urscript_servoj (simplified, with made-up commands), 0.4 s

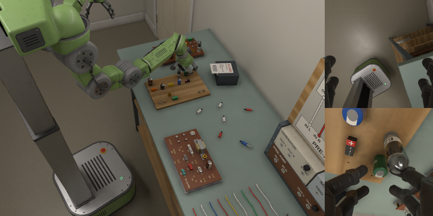R joints -10 12 43 41 24 -86 -62, 671 -98 51, 39 5 -92, -13 99 0, 32, tips 19 -24 146, 18 24 146, -18 24 146, -18 -24 146. L joints 35 -12 95 27 125 142 -127, 441 448 190, 0 0 -100, 80 -60 0, 126, tips 18 74 147, 18 -74 147, -18 -74 147, -18 74 147. Torso joints 796. Base. Camera -102 -962 1124, 36 52 -77, 82 -58 -1
right: servoj([-0.1725, 0.2041, 0.7536, 0.7101, 0.4208, -1.5050, -1.0867])
right: rq_move(190)
right: set_thumb([0.019, -0.024, 0.146])
right: set_index([0.018, 0.024, 0.146])
right: set_middle([-0.018, 0.024, 0.146])
right: set_ring([-0.018, -0.024, 0.146])
left: servoj([0.6071, -0.2080, 1.6534, 0.4745, 2.1764, 2.4732, -2.2089])
left: rq_move(0)
left: set_thumb([0.018, 0.074, 0.147])
left: set_index([0.018, -0.074, 0.147])
left: set_middle([-0.018, -0.074, 0.147])
left: set_ring([-0.018, 0.074, 0.147])
set_torso([0.796])
set_base([0.000, 0.000, 0.0000])

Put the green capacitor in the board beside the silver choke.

right: rq_move(249)
right: set_thumb([0.019, -0.014, 0.146])
right: set_index([0.018, 0.013, 0.146])
right: set_middle([-0.018, 0.014, 0.145])
right: set_ring([-0.018, -0.014, 0.145])
